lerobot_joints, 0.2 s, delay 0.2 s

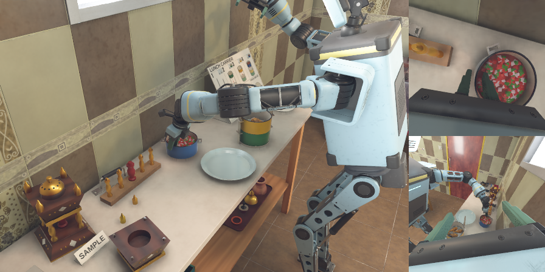R joints 102 23 -31 66 -56 94 -68, 529 -108 546, -21 94 -27, 87 31 40, 110. L joints 110 49 -118 79 -97 46 36, 612 380 68, 35 0 -94, 1 -100 0, 24. Torso joints 466. Base. Camera -143 1324 846, 46 -72 -52, -84 -54 0
{"right_j1.pos": 102.1, "right_j2.pos": 23.4, "right_j3.pos": -30.6, "right_j4.pos": 66.4, "right_j5.pos": -56.3, "right_j6.pos": 94.2, "right_j7.pos": -67.7, "right_grip.pos": 100, "left_j1.pos": 110.1, "left_j2.pos": 48.7, "left_j3.pos": -118.1, "left_j4.pos": 78.8, "left_j5.pos": -96.8, "left_j6.pos": 46.4, "left_j7.pos": 36.5, "left_grip.pos": 22, "t1.pos": 465.9, "forward.pos": 0.0, "left.pos": 0.0, "turn_left.pos": 0.0}

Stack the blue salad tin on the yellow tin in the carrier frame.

{"right_j1.pos": 102.0, "right_j2.pos": 23.4, "right_j3.pos": -30.6, "right_j4.pos": 66.4, "right_j5.pos": -56.3, "right_j6.pos": 94.2, "right_j7.pos": -67.7, "right_grip.pos": 100, "left_j1.pos": 109.9, "left_j2.pos": 48.7, "left_j3.pos": -118.1, "left_j4.pos": 78.7, "left_j5.pos": -96.9, "left_j6.pos": 46.2, "left_j7.pos": 36.5, "left_grip.pos": 0, "t1.pos": 465.9, "forward.pos": -0.1, "left.pos": 0.0, "turn_left.pos": 0.0}
